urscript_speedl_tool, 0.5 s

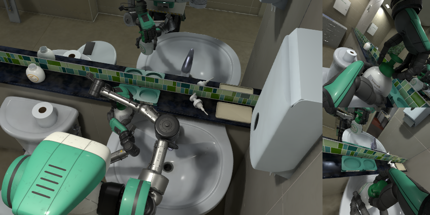R -171 1168 887, -1 100 -1, 79 1 61, 40, tips 14 18 124, 21 71 125, 3 74 126, -12 66 121, -28 68 109. L -166 1230 882, 22 25 94, 96 12 -25, 79, tips 14 0 125, 20 -100 126, 3 -88 126, -12 -91 122, -27 -92 108. Base. Camera 2310, 1 80 59, 100 -1 0

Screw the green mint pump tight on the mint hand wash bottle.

speedl(in_tool([-0.014, -0.008, -0.011, -0.01, 0.00, -0.80]), a=5) # right
rq_move(111) # right
set_thumb([-0.001, -0.026, 0.001]) # right
set_index([0.001, 0.028, 0.001]) # right
set_middle([0.001, 0.022, 0.001]) # right
set_ring([0.000, 0.024, 0.000]) # right
set_little([0.000, 0.026, 0.000]) # right
speedl(in_tool([0.000, 0.000, 0.001, -0.30, 0.03, 0.08]), a=5) # left
rq_move(90) # left
set_thumb([0.000, 0.000, 0.000]) # left
set_index([0.000, 0.000, 0.000]) # left
set_middle([0.000, 0.000, 0.000]) # left
set_ring([0.000, 0.000, 0.000]) # left
set_little([0.000, 0.000, 0.000]) # left
set_base([0.000, 0.000, 0.000])
